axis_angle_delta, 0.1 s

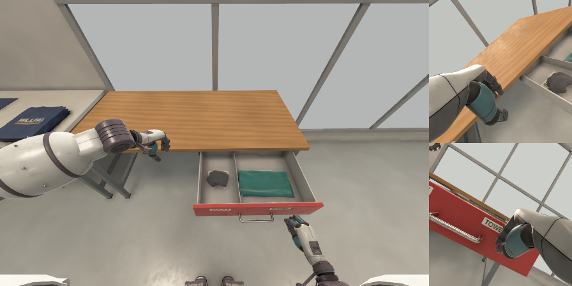R 317 -344 757, 64 7 -77, 77 0 64, 0, tips 21 52 152, 29 64 155, 6 60 153. L 565 247 965, 0 -1 -100, -96 28 -1, 40, tips 21 -27 153, 30 -88 155, 6 -88 154. Base. Head 0 49. Camera 158 0 1499, 66 0 -75, 0 -100 0

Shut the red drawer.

right position: 0.3 0.8 -2.3; rotation: 0.35 0.87 0.35 2.9; gripper: 0.0; thumb: 0.1 0.3 -0.1; index: 0.1 -0.4 -0.1; middle: 0.0 0.2 0.1
left position: -0.2 3.7 0.7; rotation: -0.67 0.06 -0.74 0.7; gripper: 4.1; thumb: 0.0 0.0 0.0; index: 0.0 0.0 0.0; middle: 0.0 0.0 0.1
base: 0.0 0.0 0.0
